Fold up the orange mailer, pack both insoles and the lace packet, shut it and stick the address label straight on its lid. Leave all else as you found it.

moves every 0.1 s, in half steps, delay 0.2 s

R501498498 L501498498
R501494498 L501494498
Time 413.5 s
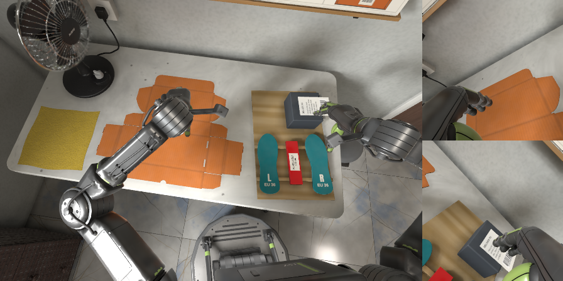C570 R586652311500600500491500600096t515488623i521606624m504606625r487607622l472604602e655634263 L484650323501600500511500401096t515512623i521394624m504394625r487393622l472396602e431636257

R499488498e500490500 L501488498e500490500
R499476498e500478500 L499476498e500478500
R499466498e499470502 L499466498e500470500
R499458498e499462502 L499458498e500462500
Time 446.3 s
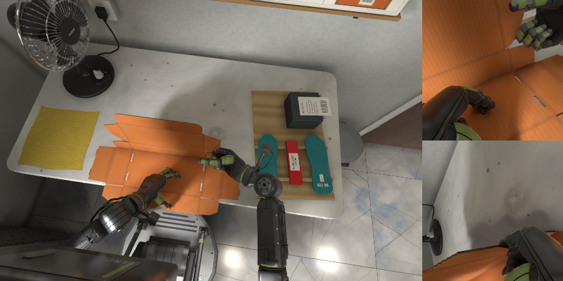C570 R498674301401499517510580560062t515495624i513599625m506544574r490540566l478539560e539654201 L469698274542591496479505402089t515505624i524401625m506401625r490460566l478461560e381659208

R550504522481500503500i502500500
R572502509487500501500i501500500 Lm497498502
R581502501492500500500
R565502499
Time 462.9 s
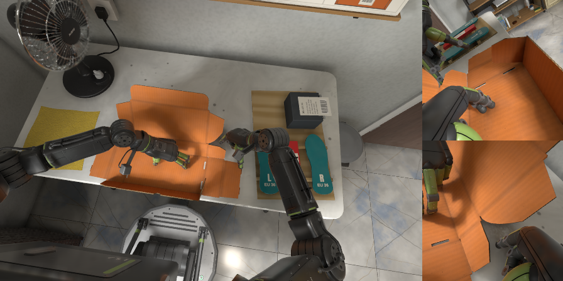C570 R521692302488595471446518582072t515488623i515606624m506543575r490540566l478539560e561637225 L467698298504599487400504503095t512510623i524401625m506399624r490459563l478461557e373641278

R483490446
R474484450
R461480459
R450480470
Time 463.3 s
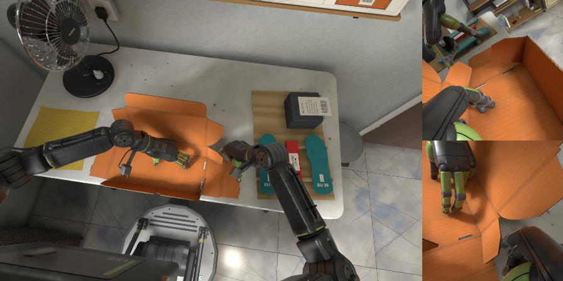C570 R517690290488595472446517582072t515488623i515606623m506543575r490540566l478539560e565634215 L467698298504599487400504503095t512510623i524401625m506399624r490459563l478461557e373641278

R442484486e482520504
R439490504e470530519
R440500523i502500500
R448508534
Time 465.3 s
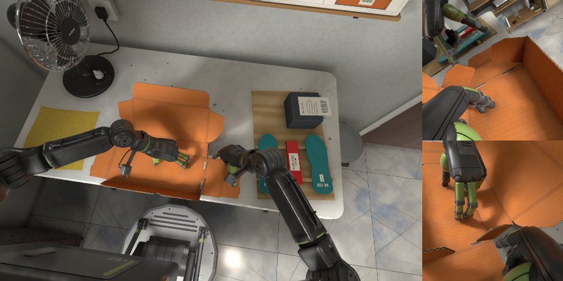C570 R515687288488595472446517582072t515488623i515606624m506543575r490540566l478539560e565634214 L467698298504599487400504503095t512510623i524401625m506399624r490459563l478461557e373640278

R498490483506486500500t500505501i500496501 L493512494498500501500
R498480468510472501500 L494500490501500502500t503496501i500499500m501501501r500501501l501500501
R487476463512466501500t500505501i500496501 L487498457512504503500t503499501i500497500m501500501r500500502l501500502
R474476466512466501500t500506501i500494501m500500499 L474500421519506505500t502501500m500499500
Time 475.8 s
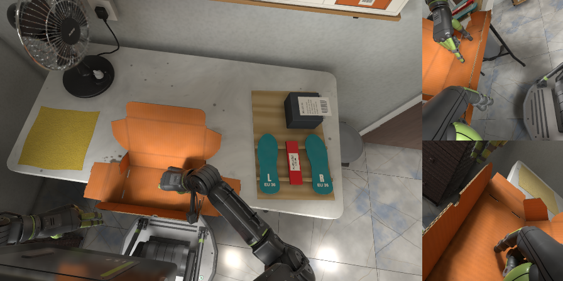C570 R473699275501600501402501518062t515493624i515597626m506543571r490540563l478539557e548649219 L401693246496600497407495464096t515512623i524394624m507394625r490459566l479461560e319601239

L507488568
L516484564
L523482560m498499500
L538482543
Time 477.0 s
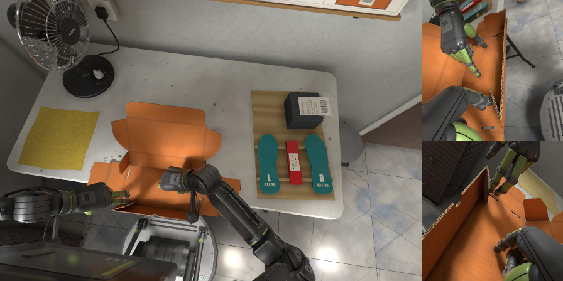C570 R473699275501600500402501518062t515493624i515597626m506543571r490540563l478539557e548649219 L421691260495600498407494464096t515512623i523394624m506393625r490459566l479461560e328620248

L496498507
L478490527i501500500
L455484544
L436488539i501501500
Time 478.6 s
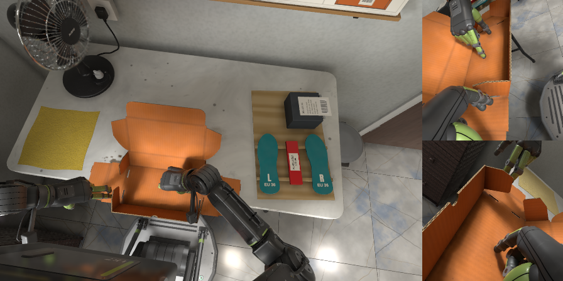C570 R473699275501600501402501518062t515493624i515597626m506543571r490540563l478539557e548649219 L404690266495600498407494464096t515512623i524394624m506394625r490459566l479461560e321602246

Le501488519
hold
Le501492513
Le503488519
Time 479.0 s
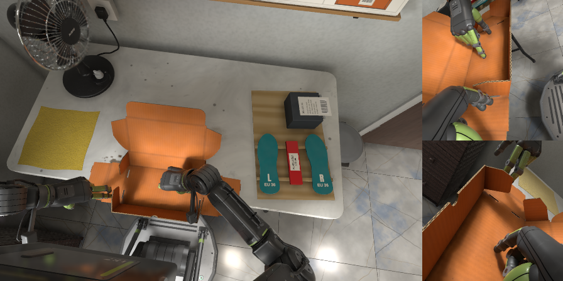C570 R473699275501600500402501518062t515493624i515597626m506543571r490540563l478539557e548649219 L404690266495600498407494464096t515512623i524394624m506394625r490459566l479461560e321600249

hold
Le504490518
hold
L501498502e506490518
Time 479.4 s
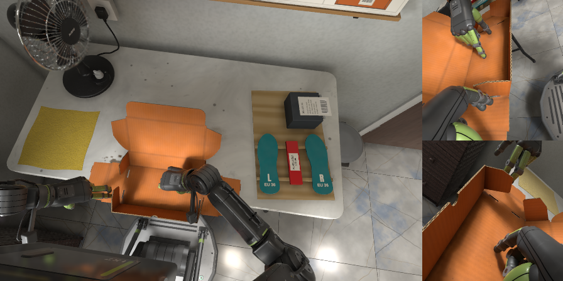C570 R473699275501600500402501518062t515493624i515597626m506543571r490540563l478539557e548649219 L404690266495600498407494464096t515512623i524394624m506394625r490459566l479461560e322598253

Lt500499501i500502501m500502501e503488519
L492506508502504492500t500488501i500517501m500513500
L473518518504510478500i500516501
L463520521506512470500t500486501m500511500
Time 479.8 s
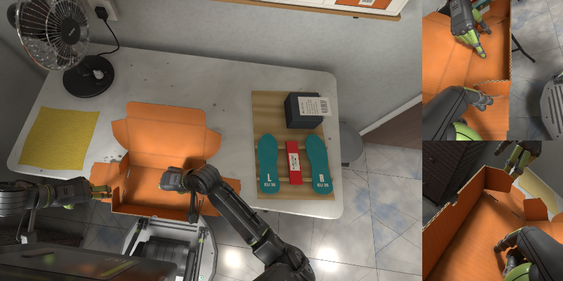C570 R473699275501600500402501518062t515493624i515597626m506543571r490540563l478539557e548649219 L404690267497600499406497465096t515509624i523398625m506397626r490459566l479461560e322596255

L468514520506514469500t500488500i500510500m500512500
L476512514506516469500t500487500i500512500m500512500
L482512514506514469500t500488500i500511500m500512500e498516485
L486512513506514469500t500496500i500505500m500505500
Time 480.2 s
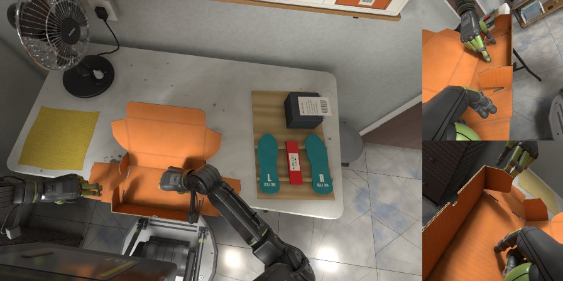C570 R473699275501600501402501518062t515493624i515597626m506543571r490540563l478539557e548649219 L397694271520598502405520476062t515493624i523416626m506414625r490459566l479461560e320594250

L489514511506514469500t500497500i500502500m500505500
L495512511506512470500t500501500m501500500
L495512509505512474500t501487499i500507499m500507499r500500499l500500499
L498514508504512476500t500499500i500501500m500501500r500500501l501500500
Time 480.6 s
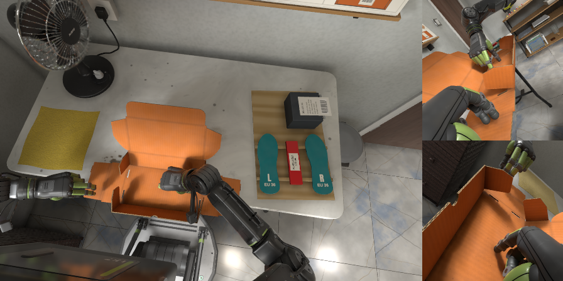C570 R473699275501600500402501518062t515493624i515597626m506543571r490540563l478539557e548649219 L395697273543590504411543487050t515487624i523422625m506421625r490459566l479461560e321600251

L500514508504510478500t501484497i500508499m500509498r500500499l500500499
L500510506504506486500t499504500i500497500m500498500r500500501l500500501
L501502502502502494500i500497500
Lm500496501
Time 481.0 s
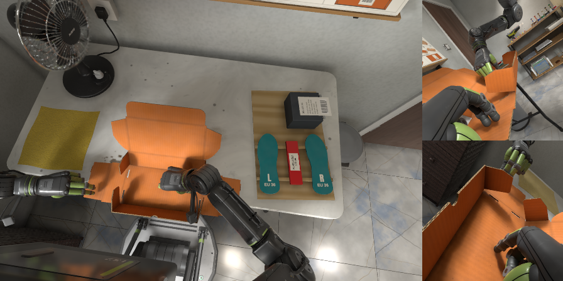C570 R473699275501600500402501518062t515493624i515597626m506543571r490540563l478539557e548649219 L395700274556582503418557495034t516476623i523428625m506427624r490459565l479461559e325607254

hold
hold
L515498500
L536498495
L543484495
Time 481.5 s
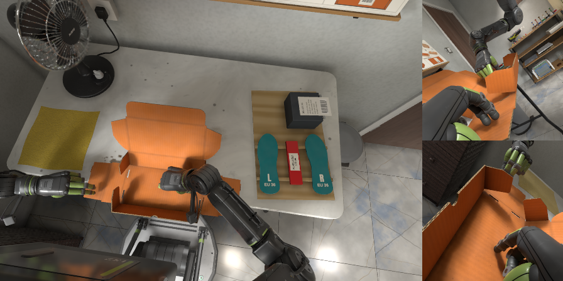C570 R473699275501600500402501518062t515493624i515597626m506543571r490540563l478539557e548649219 L395700274557582503418557495047t514484624i523423625m506423625r490459566l478461560e325608255

L532464496
L523444500499500502500t501499500
L522430502500500506500
L531428502499502512500
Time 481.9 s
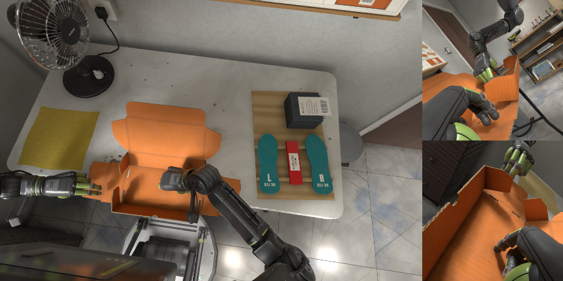C570 R473699275501600500402501518062t515493624i515597626m506543571r490540563l478539557e548649219 L402695273557582503418557495048t515486624i523423625m506423625r490459566l478461560e323604253

L541432501497502518500
L552440499498500522500t499498500
L560448499498500522500
L561458498499500518500t499497500
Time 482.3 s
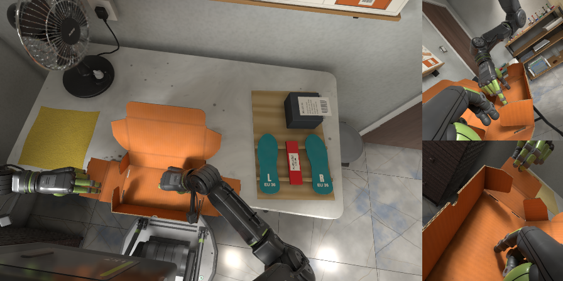C570 R473699275501600500402501518062t515493624i515597626m506543571r490540563l478539557e548649219 L409680273547588502412547495048t516485624i523423625m506423625r490459566l478461560e320595250

L554472498500500516500
L548480498498500514500
L544482499499500510500t500497500
L537488500499500510500
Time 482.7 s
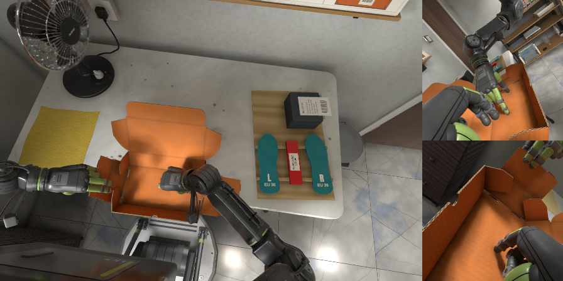C570 R473699275501600501402501518062t515493624i515597626m506543571r490540563l478539557e548649219 L421673272535594502406535495047t515485624i523423625m506423625r490459566l478461560e324591261

L531494500499498510500e539476564
L527496499500500508500e532492544
L528498495500502508500e527498538
L530496496500500508500
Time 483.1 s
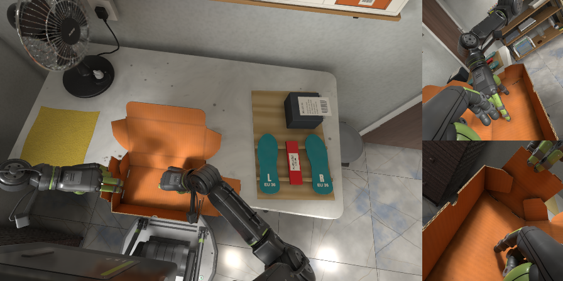C570 R473699275501600500402501518062t515493624i515597626m506543571r490540563l478539557e548649219 L428670272528596502404528494046t515484624i523423625m506423625r490459566l478461560e332586275

L538500496500500508500
L541502494498500506500
L496500501499500496500
L442496509500500485500
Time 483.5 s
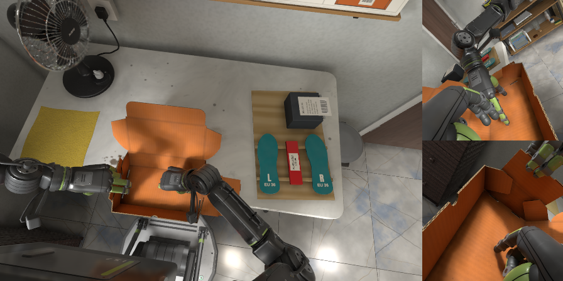C570 R473699275501600500402500518062t515493624i515597626m506543571r490540563l478539557e548649219 L435671271522598501403522495046t515484624i523423625m506423625r490459566l478461560e341586285

Rr500501499l501500499 L416504511501500480500t500499500
Rt499503501 L420516506502500478500
L428528506500500477500
L438534506499500481500t500501500
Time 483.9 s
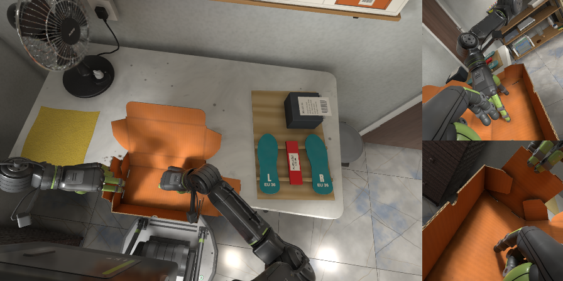C570 R473699275501600500402501518062t515493624i515597626m506543571r490540563l479539557e548649219 L423671273533594502406533495045t515483624i523423625m506423625r490459566l478461560e324590262

L447536505501500482500
L464528505502500486500
L485514502
hold
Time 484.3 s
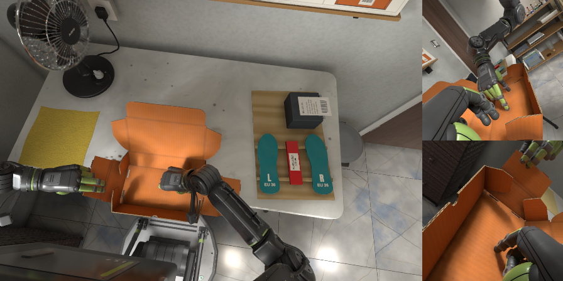C570 R473699275500600501402500518062t515494625i515597626m506543571r490541562l479539556e548649219 L410679273546589502411546495046t515483624i523423625m506423625r490459566l478461560e320594251

L504498501500500500500
hold
L502500501
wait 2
R502506499t500502500
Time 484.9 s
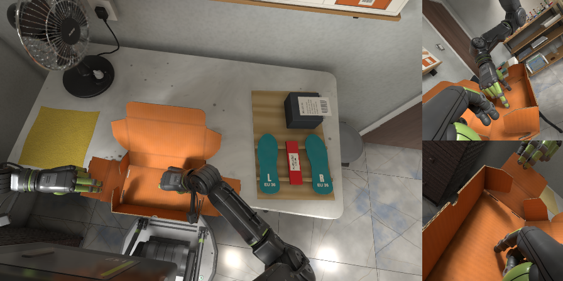C570 R473699275500600501402500518062t515494625i515597626m506543571r490541562l479539556e548649219 L409680274548588502412548496046t515484624i523423625m506423625r490459566l478461560e320594251

R500494500500500500500t500499500i500502500m500500501r500500502l500500501
R498476499t500496499i500505499m500500503l500500502
R500460500499502504500t500495499i500507499m500500504
R510462503495510511500r500500502l500500502
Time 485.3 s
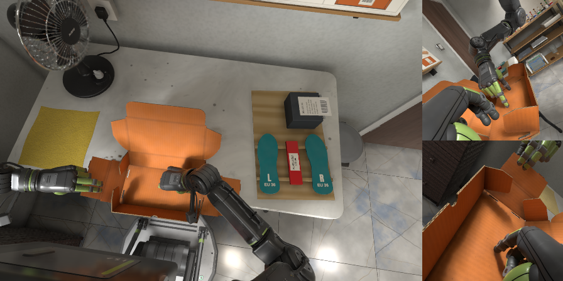C570 R472697275501600500402501518064t515493625i515599625m506543572r490541563l479539557e548649220 L409680274548588502412548496046t515484624i523423625m506423625r490459566l478461560e320594251

R518472509489518518500m500500501
R522480510486522523500
R524482511485524525500
R523482508484524523500
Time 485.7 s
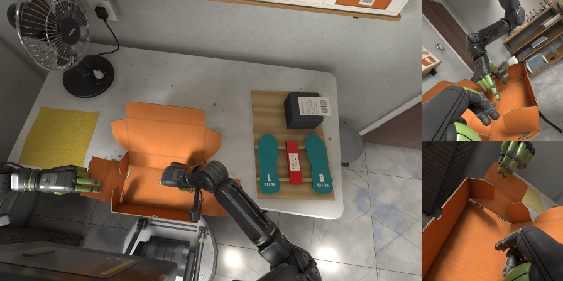C570 R475690276489599494405491530068t515490624i515602625m506543574r490541565l479539559e552647217 L409680274548588502412548496046t515484624i523423625m506423625r490459566l478461560e320594251

R523484508484524523500
R523484508485524525500
R523486506483524524500
R523486506483524524500
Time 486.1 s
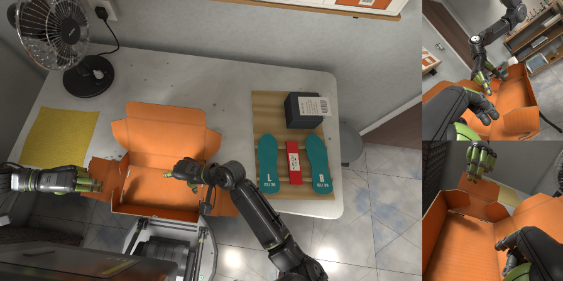C570 R479686278469594486415479548068t515489624i515602625m506543574r490541565l479539559e555645212 L409680274548588502412548496046t515484624i523423625m506423625r490459566l478461560e320594251

R523486506483524524500
R523488506484524523500e495500472
R522490504484522523500
R520492501483522524500
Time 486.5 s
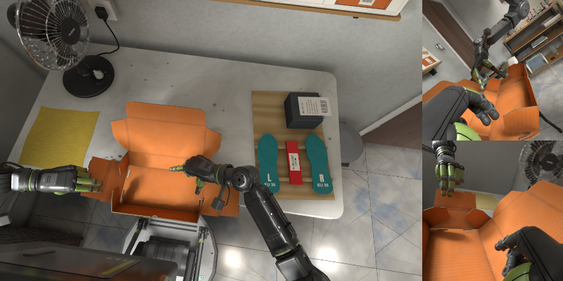C570 R483683280450584482430473566068t515489624i515602625m506543574r490541565l479539559e555644206 L409680274548588502412548496046t515484624i523423625m506423625r490459566l478461560e320594251

R520492501483522524500
R520494503483522524500
R518496501483522524500
R517496498483522524500
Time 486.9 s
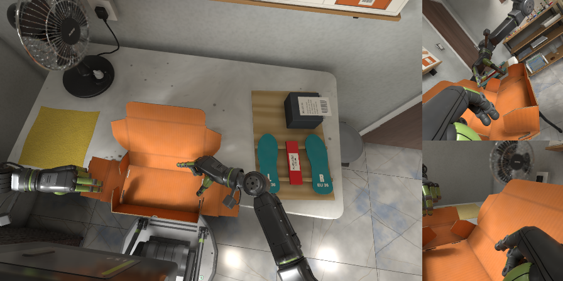C570 R487681280432571482448471580068t515489624i515602625m506543574r490541565l479539559e554644200 L409680274548588502412548496046t515484624i523423625m506423625r490459566l478461560e320594251

R517496498483522524500
R517498498483522524500
R516500496483522526500
R514502495483520526500
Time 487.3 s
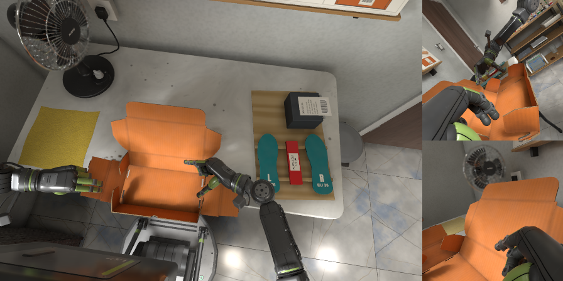C570 R490680280417555487468474591068t515489624i515602625m506543574r490541565l479539559e551645194 L409680274548588502412548496046t515484624i523423625m506423625r490459566l478461560e320594251

R514502495481520524500
R514502495481522524500
R512502495483522524500
R510504494483520526500
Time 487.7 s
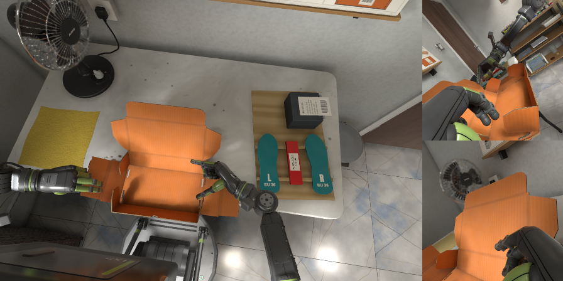C570 R492680280407536495488484598068t515489624i515602625m506543574r490541565l479539559e546646188 L409680274548588502412548496046t515484624i523423625m506423625r490459566l478461560e320594251

R508504494483520526500
R508504494483520524500
R506504493483518524500
R504510493483512516500
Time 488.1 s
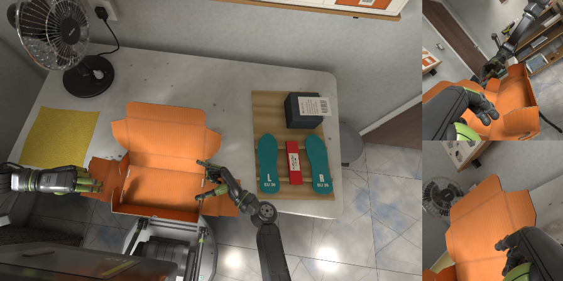C570 R494680279402518506506496600068t515489624i515602625m506543574r490541565l479539559e540647182 L409680274548588502412548496046t515484624i523423625m506423625r490459566l478461560e320594251

R502516492485506509500
R500516492489502503500
R499514487491502502500
R497508481
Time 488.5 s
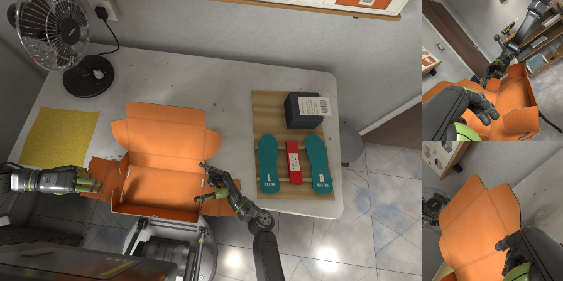C570 R494682277401510511512508599068t515489624i515602625m506543574r490541565l479539559e539647179 L409680274548588502412548496046t515484624i523423625m506423625r490459566l478461560e320594251

R496502476i500502499
R498500483i499503499
hold
hold
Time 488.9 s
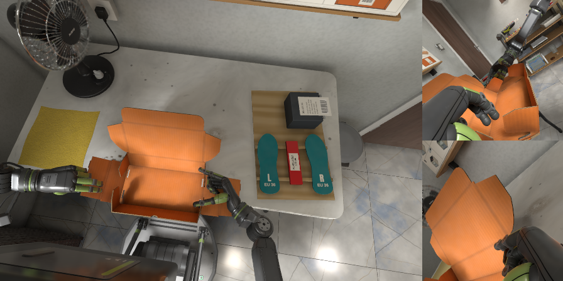C570 R493683273401511512513510599068t515489624i516602625m506543574r490541565l479539559e538646176 L409680274548588502412548496046t515484624i523423625m506423625r490459566l478461560e320594251

R502500501i498503499
Re510496503
Rt500508501i499496501
R501504498506500500500
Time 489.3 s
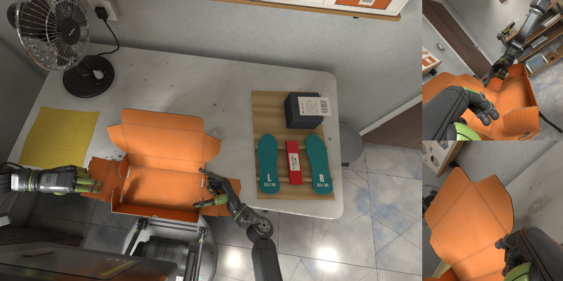C570 R493683273401510512513510599070t515489624i516605624m506543574r490541565l479539559e539645176 L409680274548588502412548496046t515484624i523423625m506423625r490459566l478461560e320594251

R499508498513500499500i500495501
R501508498515500498500t500504500i500497500
R501508498513500497500t499504500
R501510496513500497500t498504500i499501499
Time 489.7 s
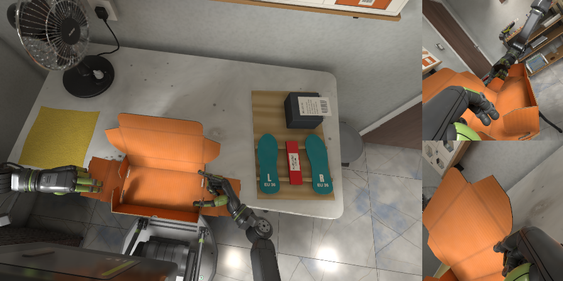C570 R493684273401510512513502599057t517498625i516596627m506543574r490541565l479539559e535647176 L409680274548588502412548496046t515484624i523423625m506423625r490459566l478461560e320594251

R501512496513500497500t497504499i499503498
Rt496503499
R499512496502500501500t494502499
R499512496t494504500i499509498
